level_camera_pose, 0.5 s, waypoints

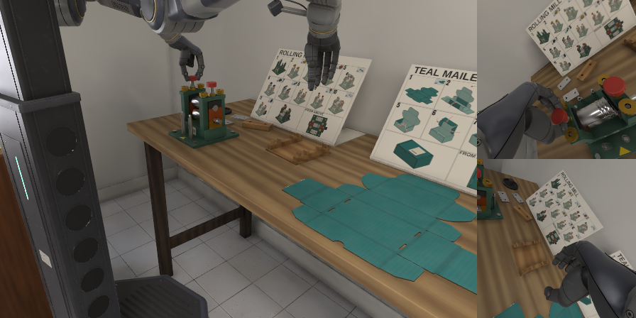R 184 165 833, 0 100 0, 27 0 96, 44, tips 15 17 124, 22 76 126, 4 76 126, -13 76 121, -27 78 109. L -159 212 1162, -1 100 0, -74 -1 -67, 24, tips 16 -27 124, 24 -65 125, 6 -66 125, -10 -41 57, -21 -40 52. Base. Camera 411, 0 41 91, 100 0 0
R546541458500600500527500596044t500500500i500500500m500500500r500500500l500500500 L460553540499600500426499433024t500500500i500500500m500500500r500500500l500500500 B500500500

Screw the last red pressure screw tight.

Ri500501500 L460553541500600500400500500009t499487496i499508497m500507497r499499499l500499499
